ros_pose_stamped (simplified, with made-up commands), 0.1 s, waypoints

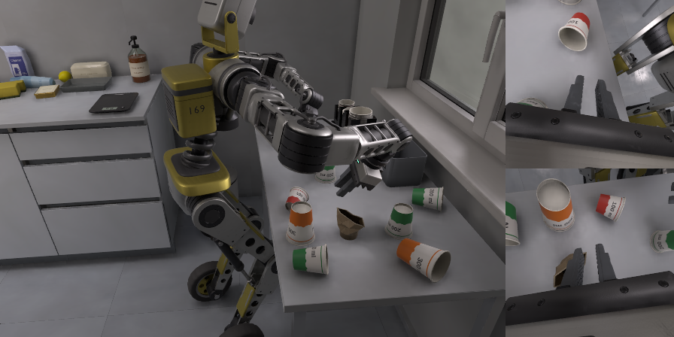R 224 -363 875, -30 43 -85, 37 88 31, 20. L 229 -113 833, -50 -42 -76, -71 69 9, 20. Base. Camera -297 -1024 1431, 33 79 -51, 92 -40 -4
right_pose: {position: {x: 0.2240, y: -0.3631, z: 0.8750}, orientation: {x: -0.154, y: -0.950, z: -0.196, w: 0.190}}
right_gripper: {position: 0.0197}
left_pose: {position: {x: 0.2287, y: -0.1128, z: 0.8326}, orientation: {x: 0.379, y: -0.858, z: 0.096, w: 0.333}}
left_gripper: {position: 0.0196}
base: {forward: 0.0000, left: 0.0000, turn_left: 0.000}

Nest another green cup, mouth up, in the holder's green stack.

right_pose: {position: {x: 0.1760, y: -0.4731, z: 0.8350}, orientation: {x: -0.266, y: -0.913, z: -0.101, w: 0.294}}
left_pose: {position: {x: 0.2018, y: -0.1643, z: 0.8106}, orientation: {x: 0.314, y: -0.872, z: 0.132, w: 0.351}}
base: {forward: 0.0009, left: 0.0001, turn_left: 0.001}
